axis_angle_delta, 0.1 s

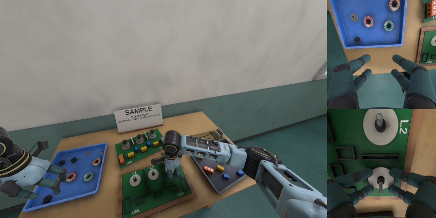R 401 -100 12, 0 0 -100, 99 11 0, 28, tips 19 -23 109, 19 21 109, -19 21 109, -19 -23 109. L 347 324 175, 0 0 -100, 0 -100 0, 44, tips 19 30 131, 19 -30 131, -19 -30 131, -19 31 131. Base. Camera 139 -15 587, 80 -15 -58, -19 -98 0

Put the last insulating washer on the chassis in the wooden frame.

right position: 0.0 0.1 -0.5; rotation: 0.53 -0.83 0.18 0.1; gripper: 1.3; thumb: 0.0 0.5 -0.3; index: 0.0 -0.7 -0.3; middle: 0.0 -0.7 -0.4; ring: 0.0 0.7 -0.3
left position: 0.0 0.0 0.0; rotation: 0.55 -0.83 -0.03 0.1; gripper: 4.4; thumb: 0.0 0.0 0.0; index: 0.0 0.1 0.0; middle: 0.0 0.1 0.0; ring: 0.0 0.0 0.0
base: 0.0 0.0 0.0
